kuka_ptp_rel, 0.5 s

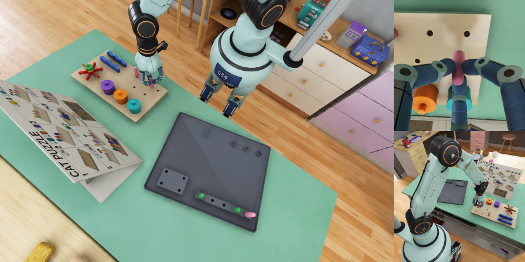R joints 29 26 117 8 30 -97, 361 -211 99, 1 0 -100, 48 88 0, 9, tips 0 -14 145, 10 6 144, -10 6 144. Torso joints 274. Base. Camera 697 154 688, -41 -13 -90, -57 81 14

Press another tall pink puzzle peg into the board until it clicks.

PTP_REL {A1 5.44, A2 2.97, A3 -1.42, A4 1.53, A5 -1.06, A6 -6.37}
GRIP(0.0)
